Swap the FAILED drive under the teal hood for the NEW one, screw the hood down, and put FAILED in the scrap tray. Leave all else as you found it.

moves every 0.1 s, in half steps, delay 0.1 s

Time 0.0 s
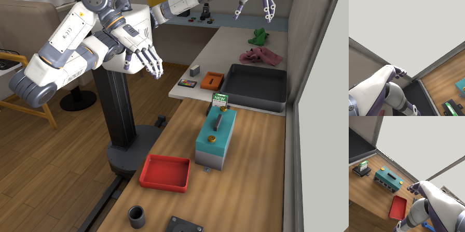C538 R471577410500600500593500463096t515488623i521606624m504606625r487607622l472604602e390583396 L568556466500600500407500537096t515512623i521394624m504394625r487393622l472396602e534546549

hold
B500497500
B500488500
B500476500
B500465500
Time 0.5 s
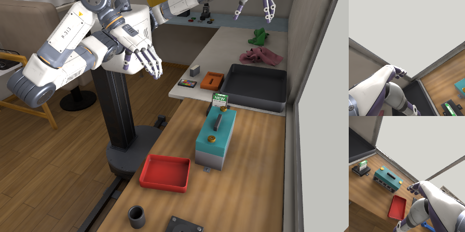C538 R469577405500600500593500463096t515488623i521606624m504606625r487607622l472604602e389583392 L566556461500600500407500537096t515512623i521394624m504394625r487393622l472396602e533546545

B500454500
B500446500
B500440500
B500436500
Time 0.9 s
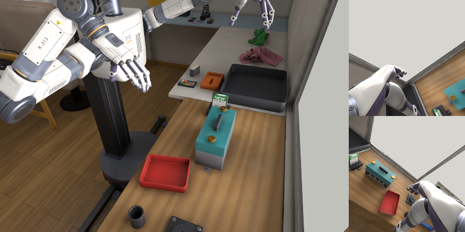C538 R460577382500600500593500463096t515488623i521606624m504606625r487607622l472604602e380583371 L556556438500600500407500537096t515512623i521394624m504394625r487393622l472396602e524546524

B500434500
B499434500
B499437500
B500441500
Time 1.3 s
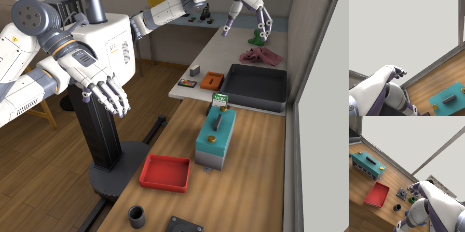C538 R449577356500600500593500463096t515488623i521606624m504606625r487607622l472604602e369583345 L545556412500600500407500537096t515512623i521394624m504394625r487393622l472396602e513546498

B500449500
B500458500
B500467500
B500478500
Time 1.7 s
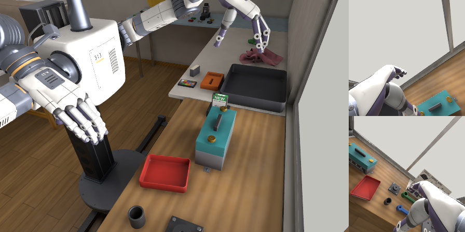C538 R442577340500600500593500463096t515488623i521606624m504606625r487607622l472604602e362583327 L539556396500600500407500537096t515512623i521394624m504394625r487393622l472396602e506546480

B500490500
hold
hold
hold
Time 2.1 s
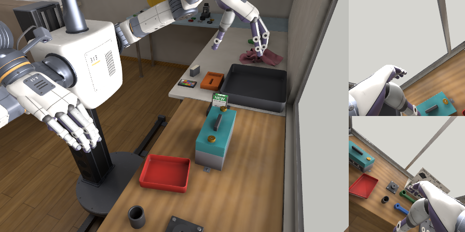C538 R442577340500600500593500463096t515488623i521606624m504606625r487607622l472604602e361583325 L539556396500600500407500537096t515512623i521394624m504394625r487393622l472396602e505546478

hold
hold
hold
hold
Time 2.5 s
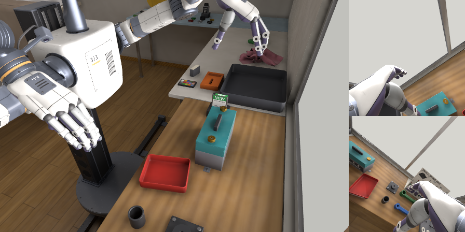C538 R442577339500600500593500463096t515488623i521606624m504606625r487607622l472604602e361583325 L538556395500600500407500537096t515512623i521394624m504394625r487393622l472396602e505546478

hold
hold
Li501500500m501500500r500516501l500505502
Li502500500r500544493l502529507
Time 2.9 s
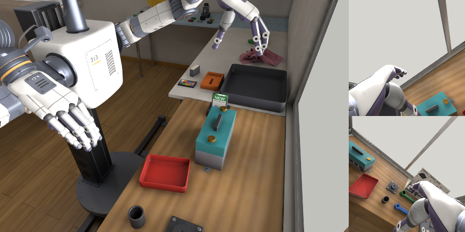C538 R442577339500600500593500463096t515488623i521606624m504606625r487607622l472604602e361583325 L538556395500600500407500537096t515512623i522395624m505394625r487405623l472400604e505546478

Li502500500m502500500r502561465l506557491
Lr503545448l507557463
Lr502517459l504530455
Lr501503483l500506469
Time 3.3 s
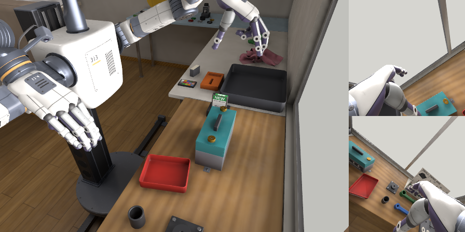C538 R442577339500600500593500463096t515488623i521606624m504606625r487607622l472604602e361583325 L538556395500600500407500537096t515512623i523394624m506394625r490460573l479463572e505546478

Lr500500498l500500491
Lr500500496l501499496
hold
Ri501500500m501500500r500484501l500495502 Lr500500498l501500498
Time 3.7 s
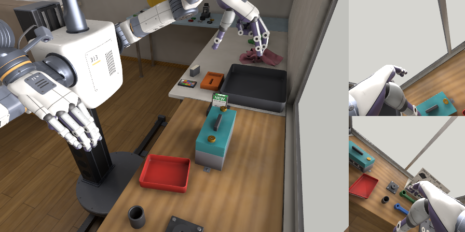C538 R442577339500600500593500463096t515488623i521606624m504606625r487607622l472604602e361583325 L538556395500600500407500537096t515512623i523394624m506394625r490460567l479461560e505546478

Ri502500500r500456492l502471507 Lr500500499l500500499
Ri502500500m502500500r502439465l506443491
Rr503455448l507443463
Rl504470455
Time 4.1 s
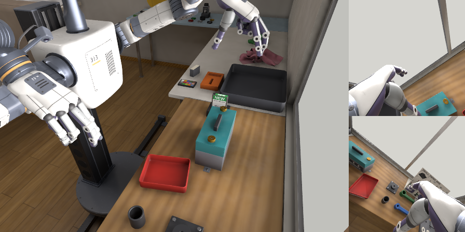C538 R442577339500600500593500463096t515488623i523605624m506606625r490540578l479539580e361583325 L538556395500600500407500537096t515512623i523394624m506394625r490460566l479461559e505546478

Rl500494469
Rl500502489
R501500502t500503501i500496501m500496500r500501496l501501496 Lt500497501i500504501m500504500
R521508511500504500500t500512501i500485501m500488500 L502514509500512500500t500488501i500515501m500512500
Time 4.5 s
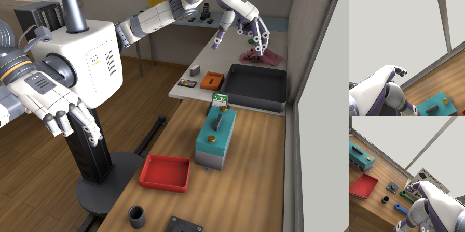C538 R442577339500600500593500463096t515488623i523604625m506605625r490540569l479539561e361583325 L538556395500600500407500537096t515512623i523396625m506395625r490460566l479461559e505546478

R545520526500512500500m500488500 L502530519500528500500m500512500
R575530543500518500500t500512500i501489500m500488500 L507552532500544500500t500488500i501511500m500512500
R597538555500524500500t500511500i501489500m500488500 L511564542500554500500t500489500i501511500m500512500
R605542559500526500500t500513500i500489500m500488500 L509570546498560501500t500487500i500512500m500512500
